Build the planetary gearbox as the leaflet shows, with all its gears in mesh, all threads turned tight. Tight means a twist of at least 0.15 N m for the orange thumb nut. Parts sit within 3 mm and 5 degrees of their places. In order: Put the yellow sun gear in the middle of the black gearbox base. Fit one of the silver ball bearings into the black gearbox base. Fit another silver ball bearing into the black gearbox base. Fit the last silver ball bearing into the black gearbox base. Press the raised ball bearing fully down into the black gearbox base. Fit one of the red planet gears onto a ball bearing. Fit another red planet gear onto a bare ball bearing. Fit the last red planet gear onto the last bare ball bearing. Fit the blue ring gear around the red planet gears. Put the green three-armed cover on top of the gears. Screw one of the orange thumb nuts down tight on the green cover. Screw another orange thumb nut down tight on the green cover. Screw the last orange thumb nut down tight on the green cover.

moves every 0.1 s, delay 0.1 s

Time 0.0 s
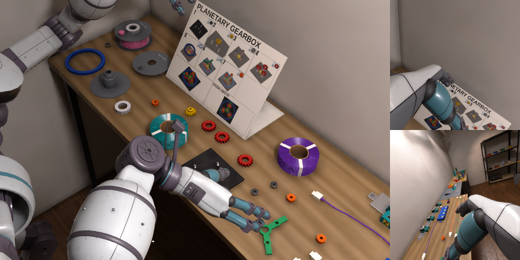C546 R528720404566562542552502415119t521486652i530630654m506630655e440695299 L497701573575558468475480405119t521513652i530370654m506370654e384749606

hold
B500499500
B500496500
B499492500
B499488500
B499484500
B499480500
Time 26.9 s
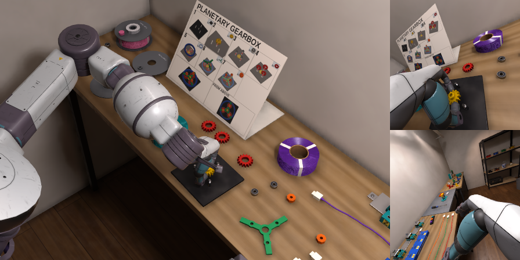C546 R555720328566562542553502415119t521486652i530630654m506630655e467696222 L511782470501600501461501408018t524468633i525415635m508444579e420711526

hold
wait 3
L500501501500500499500
hold
L499502501
L500502500
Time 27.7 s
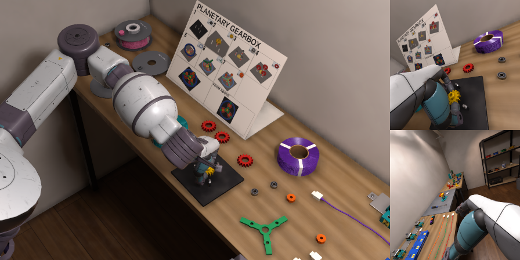C546 R555720328566562542553502415119t521486652i530630654m506630655e467696222 L511782470501600501461501408018t524468633i525415635m508444579e420711526

L500503500
L500502500
L500502500
L500503500
L500504500
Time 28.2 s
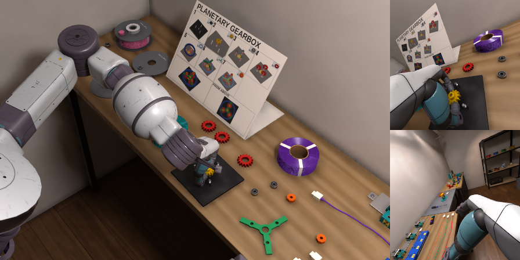C546 R555720328566562542553502415119t521486652i530630654m506630655e467696222 L511783470502600501461501408018t524468633i525415635m508444579e420712526

L500504500
L500505499
L500506499
L500505499
L500505500
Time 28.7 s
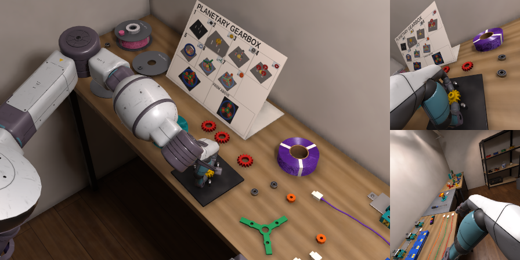C546 R555720328566562542553502415119t521486652i530630654m506630655e467695222 L511785470502600501461501408018t524468633i526415634m508444579e420713526

L500505500
L500505500t500496499i501506499
L500503500
hold
Lt500495498i501507498
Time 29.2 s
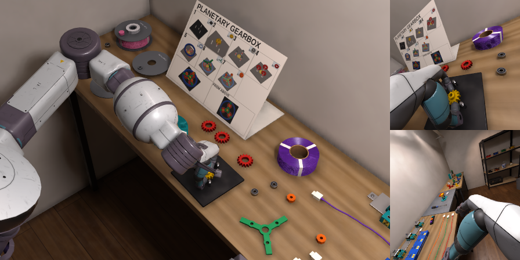C546 R555719328566562542553502415119t521486652i530630654m506630655e467695222 L511787470502600501461501408018t524468633i526415635m508444579e420714526

hold
L500500500
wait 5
Lt500497499i500505499
Lt500499500i500501500
Lt500501500i500499500
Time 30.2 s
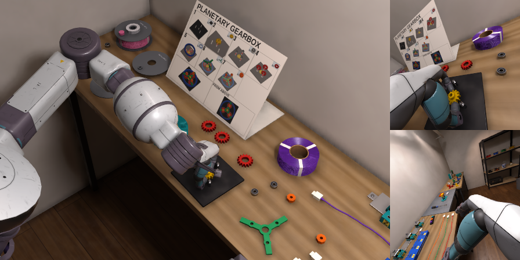C546 R555720328566562542553502415119t521486652i530630654m506630655e467696222 L511787470502600501461501408018t524468633i526415635m508444579e420714526

hold
L500501500t500501500i500499500
Lt500501500i500499500
Lt500504500i500497500
Lt500507500i499494500m500501505
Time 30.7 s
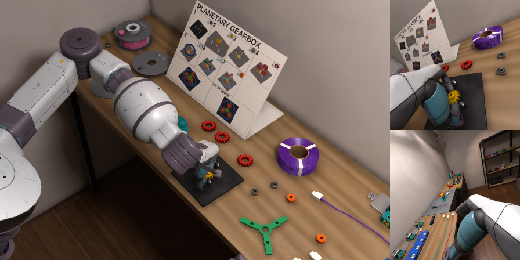C546 R555720328566562542553502415119t521486652i530630654m506630655e467695222 L511787470502600501461501408021t524470633i525413635m508444579e420714526

Li499493500m500502509
Li499493500m500502509
L500497500t500497500i500501501m500500510
L500485500t500495500i500505501
L504473498
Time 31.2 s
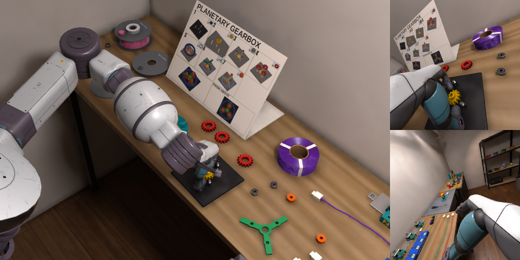C546 R555720328566562542553502415119t521486652i530630654m506630655e467696222 L511786470502600501461501408028t524475633i525407635m508446591e420714526

L517469492t500496500i500505500
L533474485t500501500i500501500e529484482
L546486480501500501500t500498500i500503499m500500498e540489474
L552496477t500501500i500501500m501500500e545496470
L553504477t500499500i500501500m500500501e544500468
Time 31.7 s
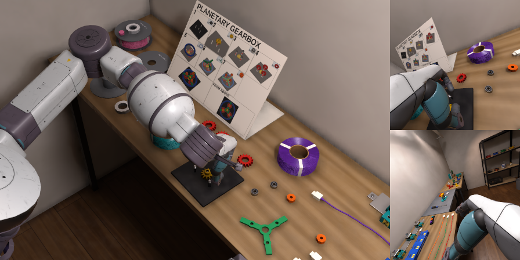C546 R555719328566562542552502415119t521486652i530630654m506630655e467695222 L525774463501600501461501408021t524471633i525414635m508446592e430708520

L549510479501501499500t500499500i500503500m500500499
L538517483t500499500i500501500m499500500
L524525489501500499500t500499500i500501500
L512523496i500499500m500500501
L504517499
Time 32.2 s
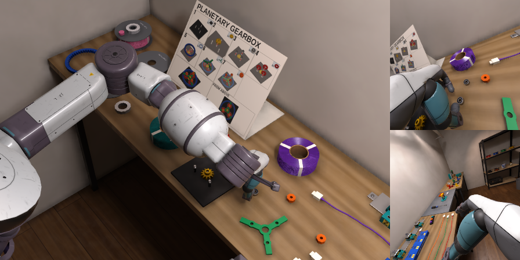C546 R555720328566562542552502415119t521486652i530630654m506630655e467695222 L545782455500600503460502408019t524470633i525415635m508446592e449711506

L500510501e500501500
Le499500501
L500500500
hold
hold
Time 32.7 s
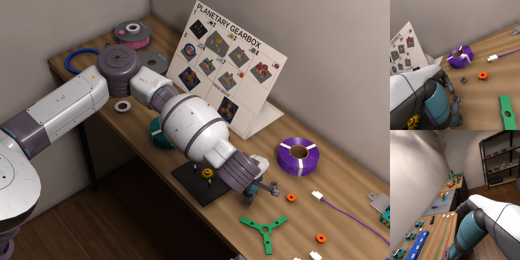C546 R555720328566562542553502415119t521486652i530630654m506630655e467696222 L545785455501600503460503408019t524470633i525415635m508446593e450714506

hold
hold
L500501499500500499500
L500503499
L500505500
L500506500
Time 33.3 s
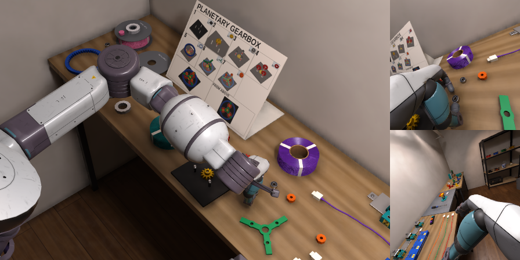C546 R555720328566562542553502415119t521486652i530630654m506630655e467696222 L545786455502600503460503408019t524470633i525415635m508446593e450714506

L500506500
L500506500
L500505500
L500504500
L500503500
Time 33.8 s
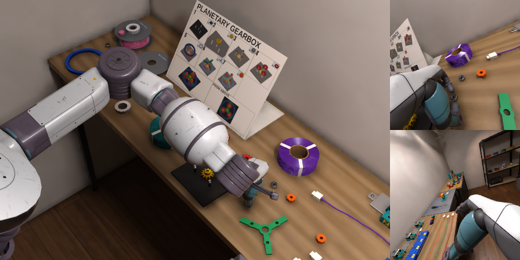C546 R555720328566562542553502415119t521486652i530630654m506630655e467696222 L545789455502600503460503408019t524470633i525415635m508446593e450716506

L500503500
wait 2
Lt500500501
L500503501t500499501i500501501
Lt500495501i500505501
Lt500492500i501508500
Lt500490500i500505500
Li500505500
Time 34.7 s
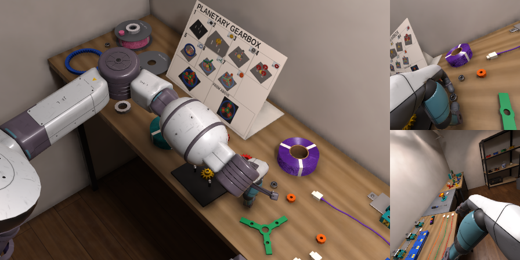C546 R555719328566562542553502415119t521486652i530630654m506630655e467696222 L545789455502600502460503408013t524466633i526419635m508446593e450716506

Lt500502500i500500501
Li500503499m500500499
Lt501502499i501505498m500501496
Lt501498498i501506497
Lm500500496
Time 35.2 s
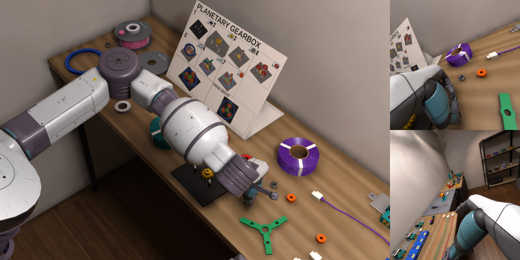C546 R555720328566562542553502415119t521486652i530630654m506630655e467696222 L545789455502600503460503408008t524463632i526423634m508446592e450716506

L500500500t501495499i501506499m500500496
L500492500m500500496e500492499
L498482500t500496500i500505500m500500496e497486501
L491472503i500504499m500500496
L481469508t500498500i500502500m500500496
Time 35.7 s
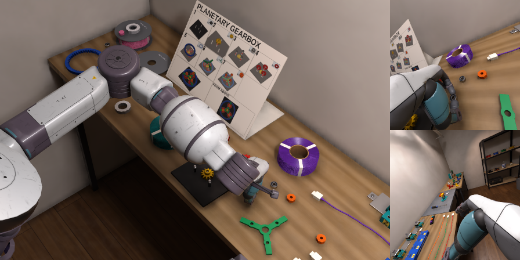C546 R555720328566562542553502415119t521486652i530630654m506630655e467696222 L545787455502600503460503408007t524463632i527425635m509446585e449714506

L468475515i500502499m500499497
L458484520e465489527
L452493522t501497499i501503498m500499499
L451497522t501496498i501504498m500499498
L451501521t501495498
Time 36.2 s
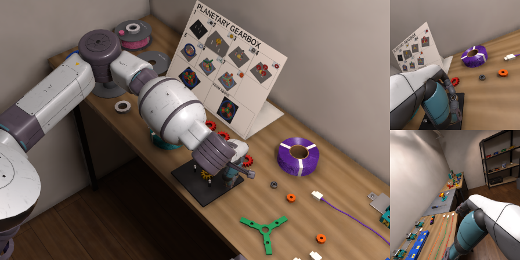C546 R555719328566562542553502415119t521486652i530630654m506630655e467695222 L528775463503600503460504408008t524463633i527425635m509445581e434708517

L453501521i500505498e458500525
L457502519t501494498i501505498e460499520
L463504516t500494498
L476507511t500493498i501507498
L488509506
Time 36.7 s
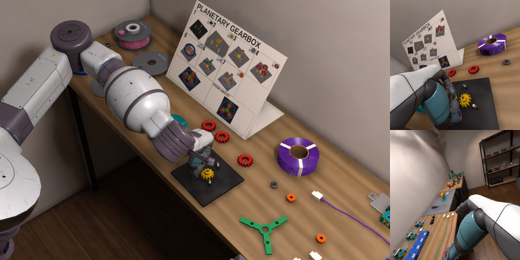C546 R555720328566562542553502415119t521486652i530630654m506630655e467696222 L505776472503600503460503408007t525463633i527425635m509444579e413709529

L496507502
L499504501t501496499i501504498m500500499
Lt501497499i501503498m501500500
Lm500500501
Lm500500502
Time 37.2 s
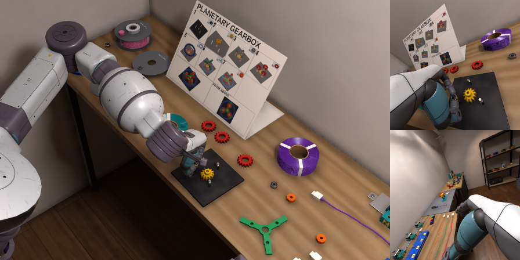C546 R555720328566562542553502415119t521486652i530630654m506630655e467695222 L502779474502600503460503408007t524463633i527425636m509444579e410711530

hold
L500500500
L500500501
hold
L500501501
L500502500
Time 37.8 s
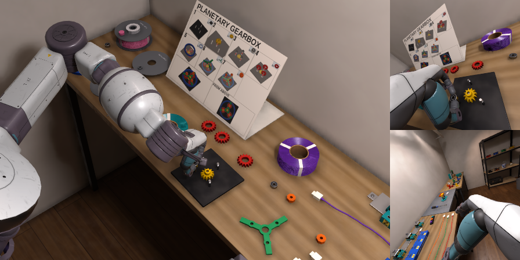C546 R555720328566562542553502415119t521486652i530630654m506630655e467695222 L502779474502600503460503408008t524463633i527425635m509444581e410711530

L501503500
Lm500501501
L500502500
L499502500
L499503500
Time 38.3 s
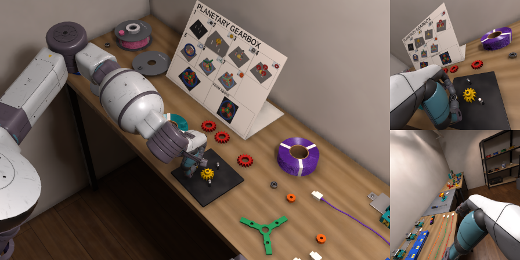C546 R555720328566562542553502415119t521486652i530630654m506630655e467695222 L502780474502600503460503408007t524463633i527425635m509445581e411712530

L500504500
hold
Lt500496499i500504499m500499499
Lt500495499i500505499m500499498
Lt501494498i501506498
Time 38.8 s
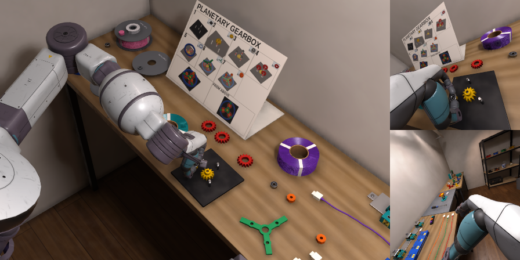C546 R555720328566562542553502415119t521486652i530630654m506630655e467695222 L502781474502600503460503408007t524463633i527425635m509445581e411712530

Lt501495499i501505498
L500501500t500499499i500502499m500500501
L500500500t500501500i500499500
L500497500t500501500
L500493500t500501500i500499500
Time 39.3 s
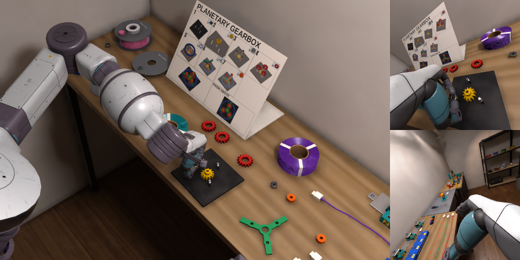C546 R555720328566562542553502415119t521486652i530630654m506630655e467695222 L502781474502600503460503408008t524463633i527424635m509444581e411712530

L500491500t500502500i500499500
L499492500t500503500i500498500e499494500
L500495500t500501501i499496500m500501505e499494500
L500498500t500499501m500500507
Lm500500507
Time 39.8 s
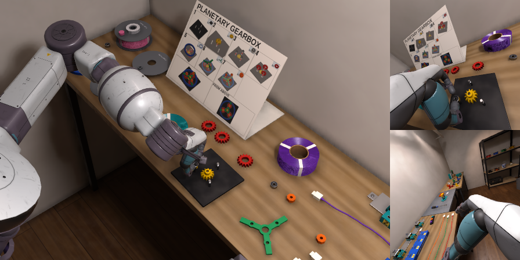C546 R555719328566562542553502415119t521486652i530630654m506630655e467695222 L502777474502600503460503408012t524466633i526421635m509445583e410710530

Lm500500507
Lt500498500i500502500m500501506
Lt500495500i501505500
L501500499
Li501505500
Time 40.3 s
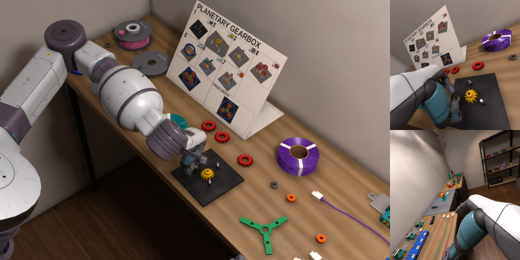C546 R555720328566562542553502415119t521486652i530630654m506630655e467695222 L502777474502600503460503408007t524462634i526423635m509446593e410710530

Lt500498500
Lt500498500
Lt500497500i500501500
Lt500500499i500502499
Lt500499500i500501500
Lt500499499
Lt500498500
L500501500
L500503500
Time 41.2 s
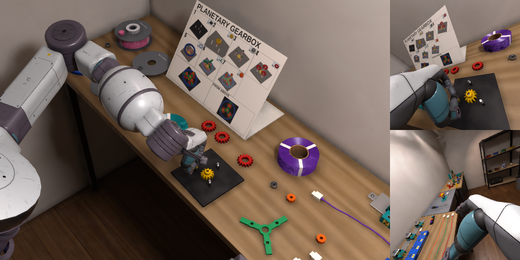C546 R555720328566562542553502415119t521486652i530630654m506630655e467695222 L502777474502600503460503408000t524457633i527428635m509446593e410710530

L500506500
L500509500
L499513500i500499500
L499517501500500500500t500501501
L499519501t500502502i499498502
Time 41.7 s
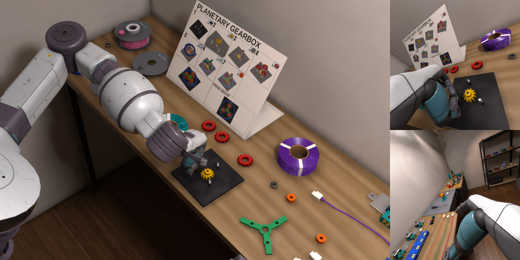C546 R555719328566562542553502415119t521486652i530630654m506630655e467695222 L502779474502600503460503408000t524455632i527429634m509446593e411711530

L500521501
L500521501t500503503
L499520501t500504503i499497503e502506500
L499516501e500503501
Lt500504504
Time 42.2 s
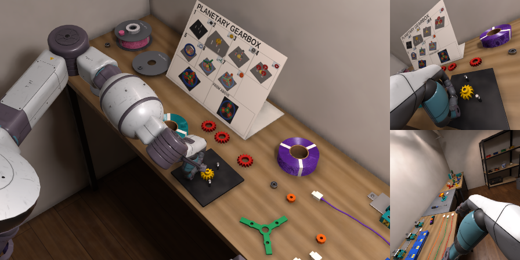C546 R554719328566562542553502415119t521486652i530630654m506630655e467696222 L502784474503600503460504408000t524455631i527429633m509446593e411714530

Lt500502502i499499502
Lt501499501i500502501m500500497
L500513501t501497500i501503500
L499509501500500501500t501499501i500501501
L499504501500500500500t500503502i499497502m500500501
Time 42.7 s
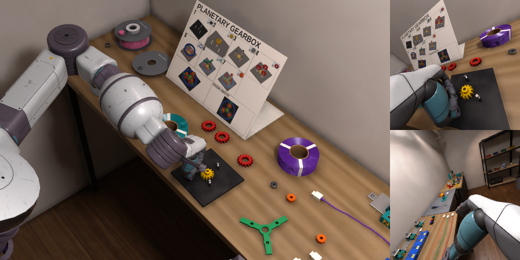C546 R554719328566562542553502415119t521486652i530630654m506630655e467695222 L502785474503600503460504408000t524454630i528430633m509446590e411714530

L499499501t500508503i498491503m500500503
L500493501500501500500t500505503i499494503
L501482500500502500500t500508502i499492502
L505473498500505500500t500507501i499493500e497486500
L521475494500510500500t500510501i499491499e505486496
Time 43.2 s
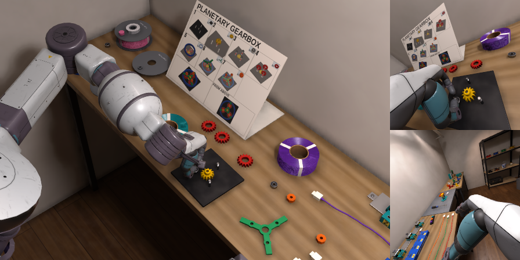C546 R555720328566562542553502415119t521486652i530630654m506630655e467696222 L502780474504600503459504409007t524462633i526422636m509446593e410713531

L539484491500516500500t500506500e514491493
L551494490500519500500e520494490
L555498489500520500500
L555500489500520500500
L555499488500520499500e524502487
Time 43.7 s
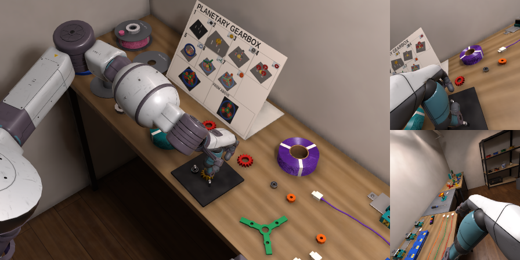C546 R555720328566562542553502415119t521486652i530630654m506630655e467696222 L524774469503600502433503425019t524469634i525414635m509446593e417708527

L554500488500520499500e524502487
L554501488500520499500e526503485
L553506489500520499500e524506486
L550511490500520499500e524511486
L539518493500520499500e515514492
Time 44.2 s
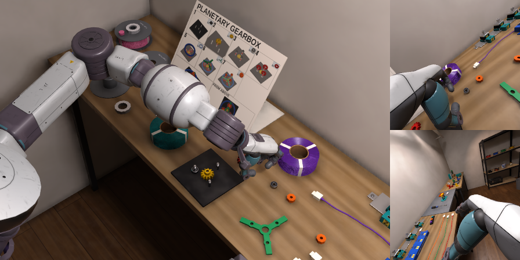C546 R555719328566562542552502415119t521486652i530630654m506630655e467695222 L552775464502600502412503453019t524469634i525414635m509446593e431709520

L526525495500518499500e509516496
L513522498499513498500
L504517499499507499500
L499511501
hold
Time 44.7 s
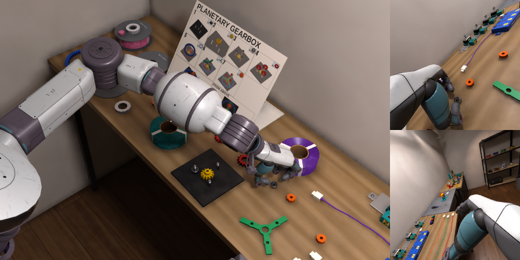C546 R555720328566562542553502415119t521486652i530630654m506630655e467696222 L561784462503600501403503475019t524469634i525414635m509446593e436715517

L500502500
hold
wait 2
L500501499
L499502499
L499504498
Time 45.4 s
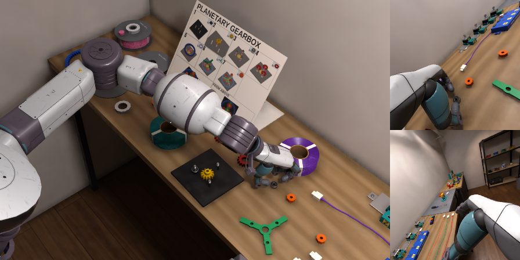C546 R555720328566562542553502415119t521486652i530630654m506630655e467696222 L561785462503600501403503475019t524469634i525414635m509446593e436716517

L499505499
L500506500
L500506500
L500506500
L500505500
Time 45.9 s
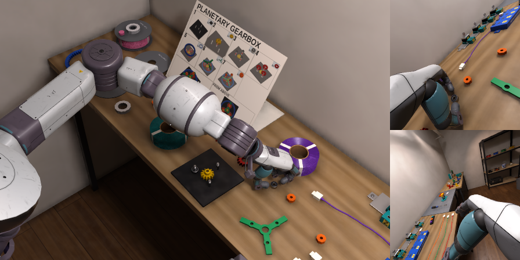C546 R555720328566562542553502415119t521486652i530630654m506630655e467696222 L561788462503600501403503475019t524469634i525414635m509446593e436718517

L500504500
L500503500
L500503500
hold
L500500500t500501500
hold
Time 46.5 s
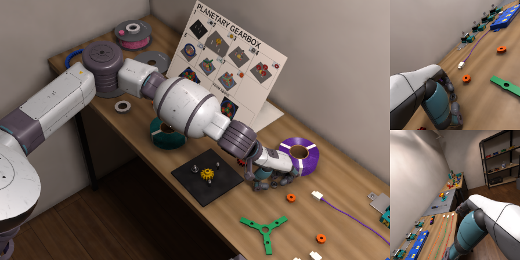C546 R555719328566562542553502415119t521486652i530630654m506630655e467696222 L561789461503600500403503475018t524469633i525414635m509446593e436719517

hold
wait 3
L501502501t500500501
L501503501t500499501i500501501
Lt500495501i500505501
L500504501t500492500i501508500
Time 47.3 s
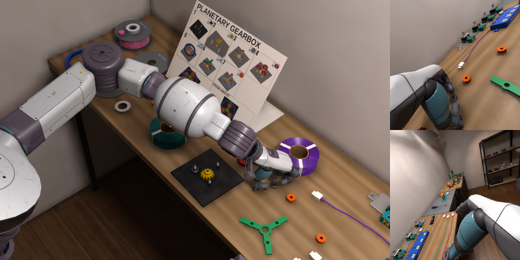C546 R555719328566562542553502415119t521486652i530630654m506630655e467696222 L561789462503600501403503475019t524469633i525414635m509446593e436719517

Lt500490500i501510500
Lt500499499i500501499m500500499
Lt500498499i500502499m500500496
L500504500501500500500t501497498i501503498
Lm500500496
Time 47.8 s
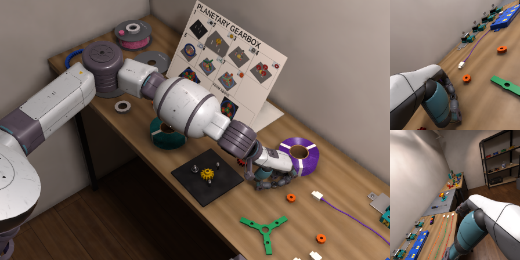C546 R555720328566562542553502415119t521486652i530630654m506630655e467696222 L561790462503600500403503475008t524462632i526421634m509446592e436719517

L500501500t501496499i501505499m500500496
L500494500t500496499m500500496
L499484500500501500500t500495499i500505499m500500496
L493473503500507500500t500497500i500503500m500500496
L484469506500513500500t500499500i500502500m500500496e479487513
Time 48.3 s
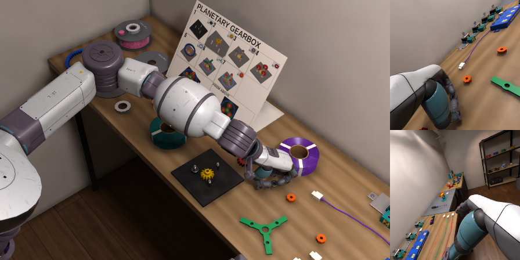C546 R555720328566562542553502415119t521486652i530630654m506630655e467696222 L561787462503600501403503476006t524461632i527423634m509446585e436718517

L471474512500516500500t500498500m500500497e465488521
L461482515499517500500i501503498m500499497e456492525
L455492518499517500500t501496499i501504498
L453497518499517500500m500499498
L453499518499517501500t501495498i500505498
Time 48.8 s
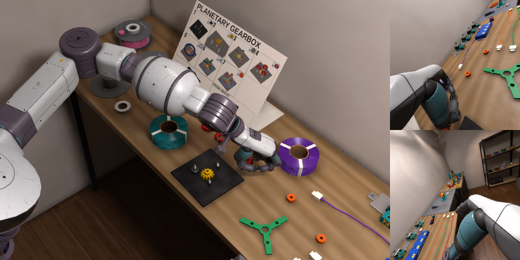C546 R555720328566562542553502415119t521486652i530630654m506630655e467696222 L545776467504600501400504502007t524461633i527423634m509445580e418714527

L454500517500517501500t501494498
L459502515500517501500i501505498e458505514
L466504513499517501500t501493498i501506498e466506510
L478507509499515501500e478506506
L489509505499513501500e490507503
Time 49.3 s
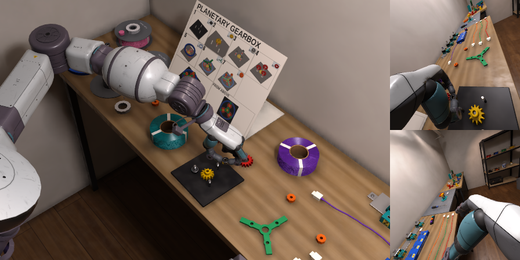C546 R555719328566562542553502415119t521486652i530630654m506630655e467696222 L524776475504600500405504532006t524461633i527424634m509444579e395717536

L496507502500508501500t501495498i501505498e497503501
L498505500t500497499i500503499
Lt500498499
Lm500500501
Lm500500502
